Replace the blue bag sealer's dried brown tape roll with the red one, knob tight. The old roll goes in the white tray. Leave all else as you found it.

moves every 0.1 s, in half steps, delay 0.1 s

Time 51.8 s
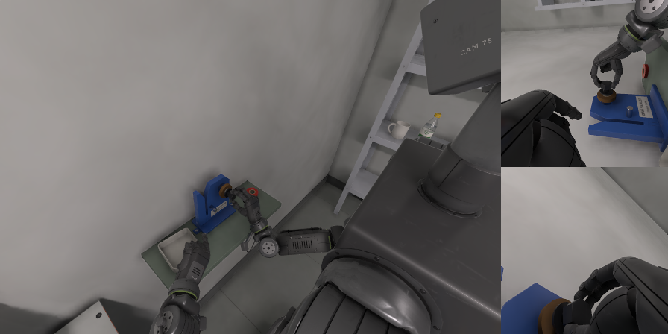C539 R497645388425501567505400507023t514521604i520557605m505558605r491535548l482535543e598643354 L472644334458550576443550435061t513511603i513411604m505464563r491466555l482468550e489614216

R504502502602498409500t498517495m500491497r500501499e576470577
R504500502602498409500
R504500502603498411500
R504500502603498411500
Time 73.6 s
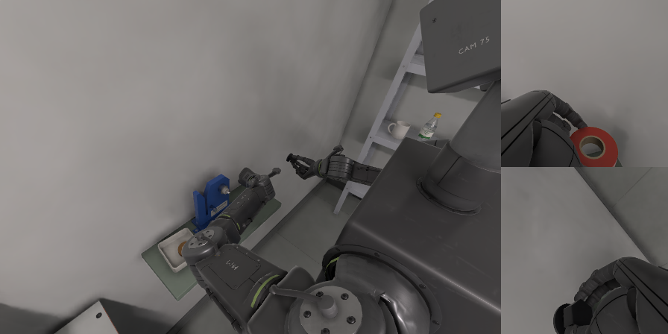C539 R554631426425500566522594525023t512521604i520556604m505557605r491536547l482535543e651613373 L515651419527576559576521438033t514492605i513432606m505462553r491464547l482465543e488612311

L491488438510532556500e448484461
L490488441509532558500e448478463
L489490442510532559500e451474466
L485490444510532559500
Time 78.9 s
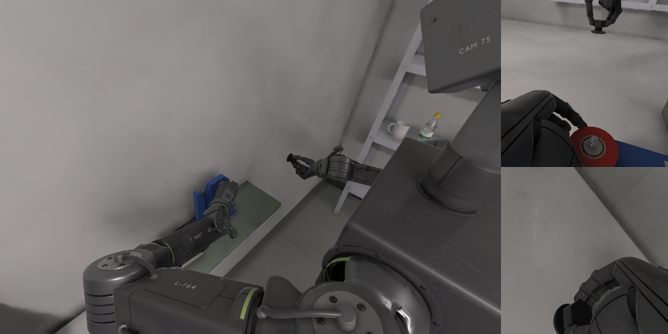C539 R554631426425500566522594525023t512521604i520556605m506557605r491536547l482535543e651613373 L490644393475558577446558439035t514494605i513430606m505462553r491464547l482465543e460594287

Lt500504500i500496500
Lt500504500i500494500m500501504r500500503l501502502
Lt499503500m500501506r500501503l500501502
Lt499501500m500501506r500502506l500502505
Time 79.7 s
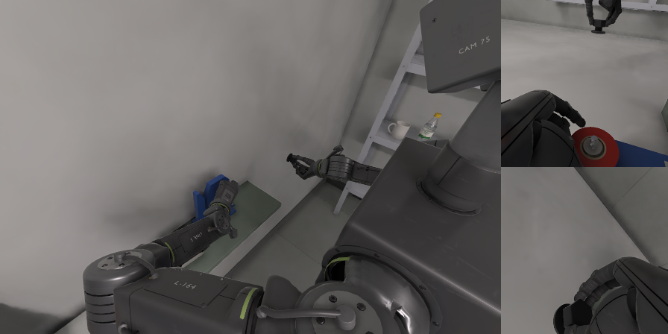C539 R554631426425500566522594525023t512521604i520556605m506557605r491536547l482535543e651613373 L490644393475558577446558439042t513498605i513424606m505463562r491465553l482467548e460594287

hold
Lr500500501l500500502
Lt500501500i500499500
L501498494r500501501
L503494490i500498500
R494500492 L503490476t500501500
R487502485502500499500 L505486458
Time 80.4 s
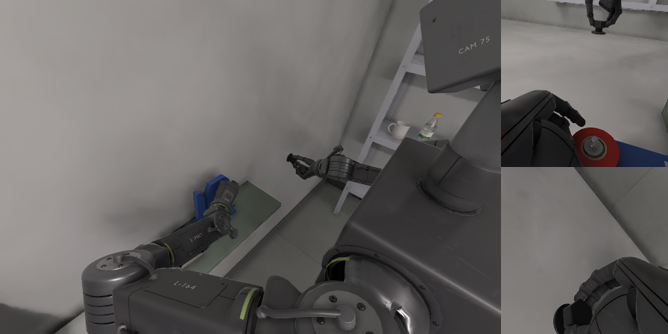C539 R554631426425500566522594525023t512521604i520556605m506557605r491536547l482535543e651613373 L491644392475558577446558439043t513499605i513422606m505463562r491466555l482467550e460594286

R469506470505500497500 L495488433
R450512452507500493500 L485490413e477484426
R431518436509500491500e424576482 L472496397e477484408
R418522425510500490500e406586471 L462500387e481482396
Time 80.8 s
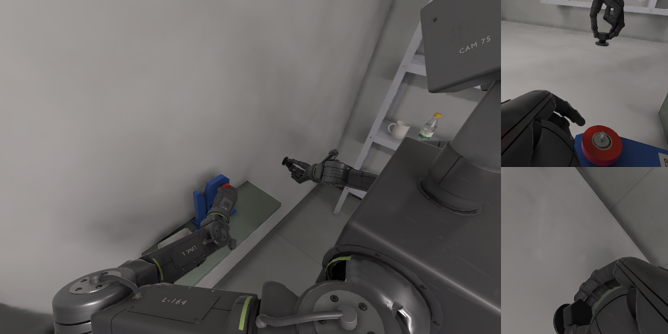C539 R548633420425500566525593528023t512521604i520556605m506557605r491536547l482535543e646618373 L489642380474558577446558439044t513500605i513422606m505463562r491466556l482467550e457592278

R411522418512500489500e398586462 L456504382e489482386
R407522416512498489500e393576455 L455504380e495480384
R409522415512498489500e393570431 L455506380e503476386
R410524417512498489500e392564398 L456506382e509470391
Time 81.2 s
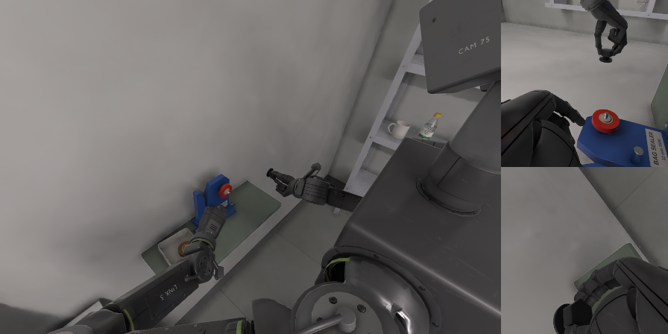C539 R532637406425500567531588535023t512521604i520556605m506557605r491536547l482535543e629633366 L482643360474558577446558439044t513500605i513422606m505463562r491466556l482467550e454588258

R410524417512500489500e395552381 L460506387e513468400
R411522418513500491500e400534385 L463504394e519470409
R413522424512500489500e409518415 L470504416e522482423
R417522434510498490500e416508446 L478502440
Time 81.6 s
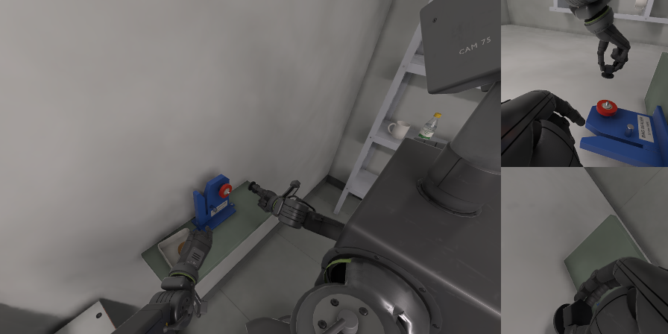C539 R516642392426500567537583541023t512521604i520556605m506557605r491536547l482535543e610643347 L474644340474558578446558439044t513500605i513422606m505463562r491466556l482467550e457583240

R426518454507498493500 L489502466
R440512476507498495500
R458506495 L500500497
R476502504
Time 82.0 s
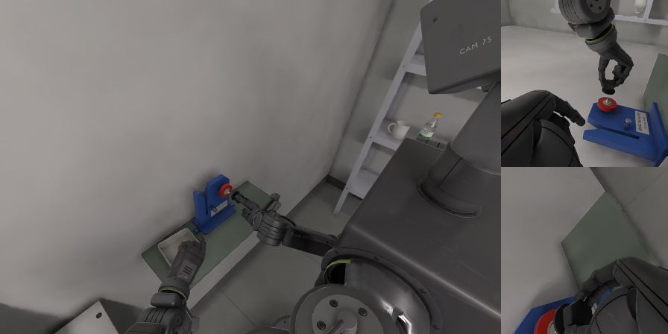C539 R502645384425500566541579546023t512521604i520556605m506557605r491536547l482535543e596644340 L472644334475558578446558439044t513500605i513422606m505463562r491466556l482467550e459581232

R490500507
hold
hold
hold
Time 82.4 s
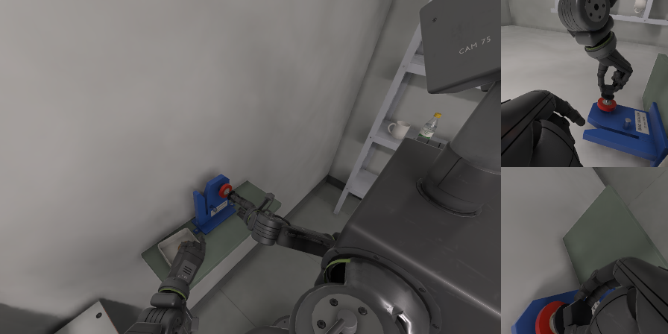C539 R500645385425500566541579546023t512521604i520556605m506557605r491536547l482535543e593644341 L472644334475558578446558439044t513500605i513422606m505463562r491466556l482467550e459581232

hold
hold
R504500502 L504498502
L505498504
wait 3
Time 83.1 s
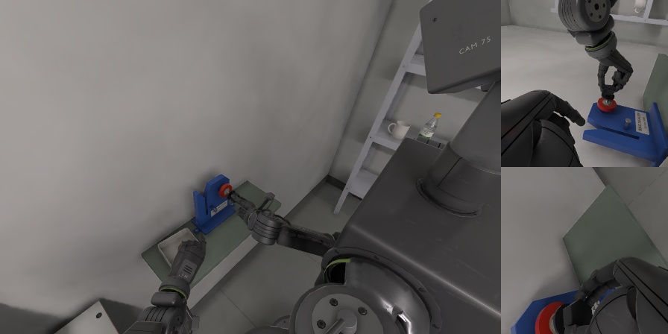C539 R500645385425500566541579546023t512521604i520556605m506557605r491536547l482535543e593644341 L472644334475558578446558439044t513500605i513422606m505463562r491466556l482467550e459582232

R503498500500502500500
R503498500500506500500
R501500502500510500500t502518495m499492497
R500500503
R498500504
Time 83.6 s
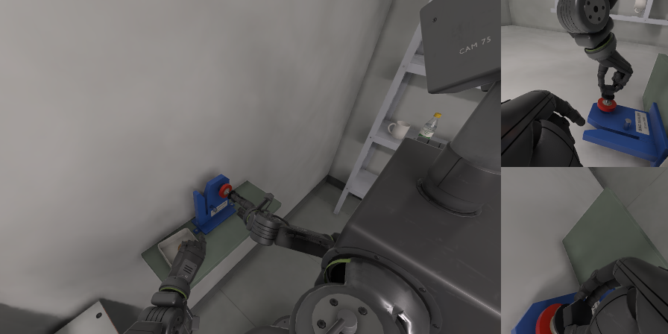C539 R500645385427500569542579545023t512521605i520556605m506557605r491536547l482535543e592644340 L472644334475558578446558439044t513500605i513422606m505463562r491466556l482467550e459582232

R497500507500502500500
R496498508
R496498508
R495498506
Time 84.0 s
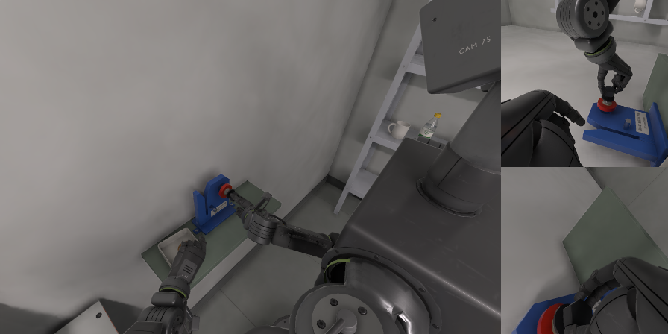C539 R499645386428500570543579544023t513521605i520556605m505557605r491536547l482535543e590644340 L472644334475558578446558439044t513500605i513422606m505463562r491466556l482467550e459582232

R495500506
R503500500
hold
hold
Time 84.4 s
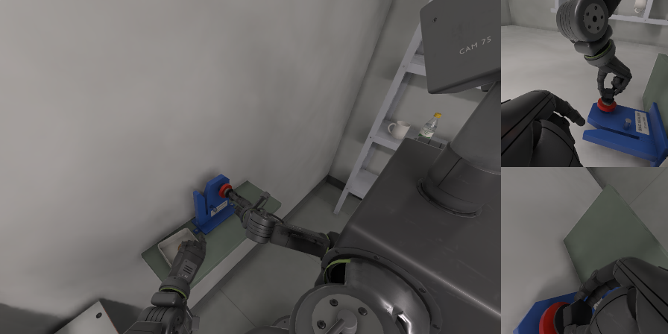C539 R498645387428500570543579544023t513521605i520556605m505557604r491536547l482535543e589644341 L472644334475558577446558439044t513500605i513422606m505463562r491466556l482467550e459582232

hold
hold
R503498500
hold
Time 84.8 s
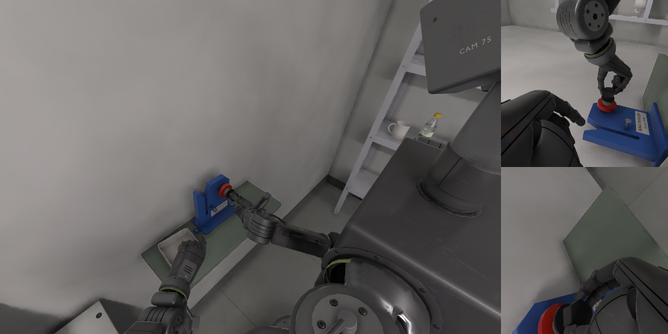C539 R499645387428500570543579544023t513521605i520556605m505557604r491536547l482535543e590644340 L472644334475558578446558439044t513500605i513422606m505463562r491466556l482467550e459582232

R503498498
hold
R507498495
R510498493
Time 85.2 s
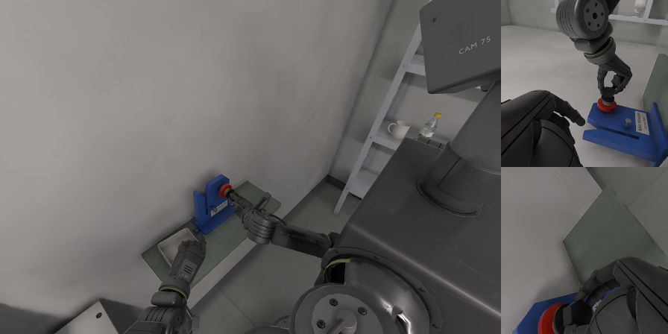C539 R499645386428500570543579544023t513521605i520556605m505557604r491536547l482535543e590644340 L472644334475558578446558439044t513500605i513422606m505463562r491466556l482467550e459582232

R510500493
R509500496
hold
hold
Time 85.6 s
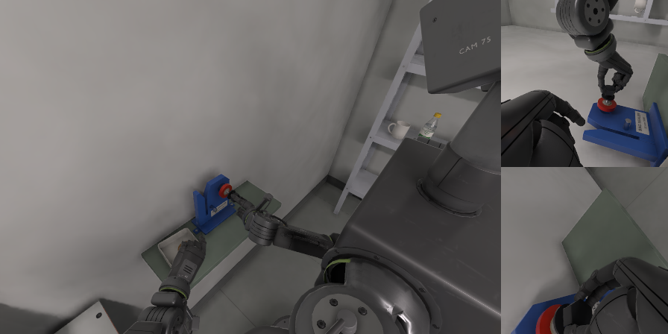C539 R500645385428500570543579544023t513521605i520556605m505557604r491536547l482535543e591644340 L472644334475558578446558439044t513500605i513422606m505463562r491466556l482467550e459582232

hold
Rt500518495
R502498499
R500498500
R498498501
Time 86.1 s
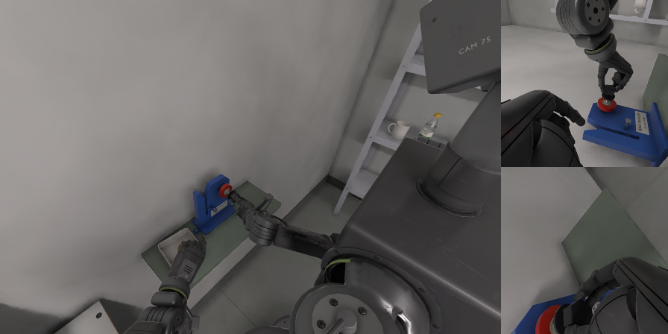C539 R500645385428500570543579544023t512521604i520556605m505557604r491536547l482535543e591644340 L472644334475558578446558439044t513500605i513422606m505463562r491466556l482467550e459582232

R498500504
R495500506
R493498507
R493498507
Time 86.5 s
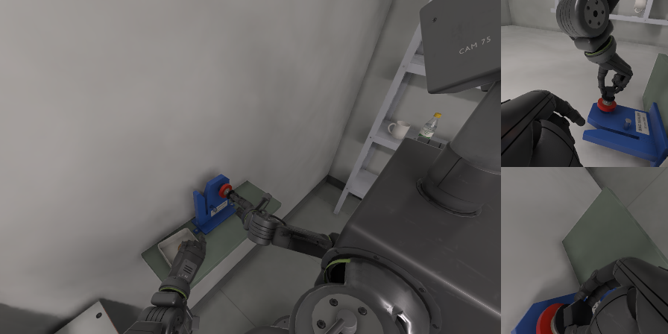C539 R499645386428500570543579544023t512521604i520556605m505557605r491536547l482535543e590644340 L472644334475558578446558439044t513500605i513422606m505463562r491466556l482467550e459582232

R494498509
R492498510e490498514
R494498509e491498519
Re494500516
